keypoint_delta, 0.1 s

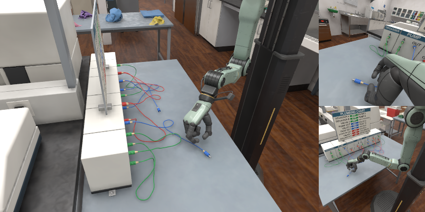R 174 644 647, 18 93 -32, -87 0 -49, 8, tips 23 37 129, 24 76 130, 8 52 89, -13 49 80. Base. Camera 680, 0 58 81, 100 0 0

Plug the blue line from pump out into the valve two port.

R501501496496499499504499503t500501500i500499500m500500499r500500500 B500500500
